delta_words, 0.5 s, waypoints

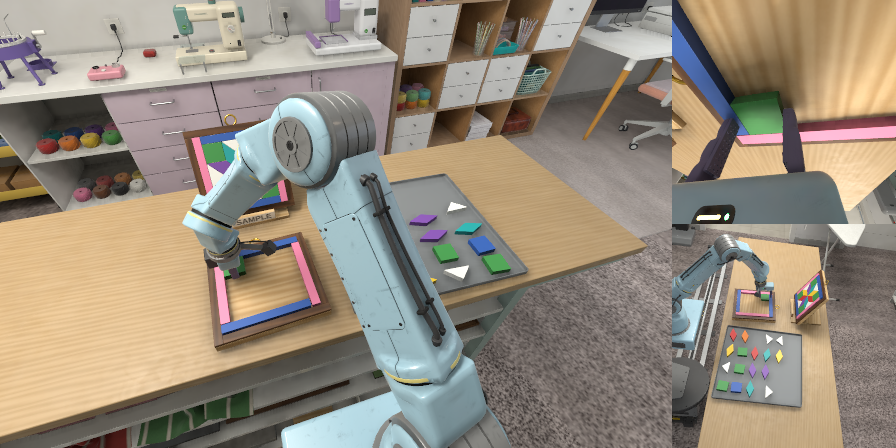R -237 603 445, -3 100 9, 34 10 -94, 54. Base. Head -17 45. Camera 1506, 0 71 71, 100 0 0

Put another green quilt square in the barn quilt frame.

R right 20 up 29 away 1 cw 4 B500500500
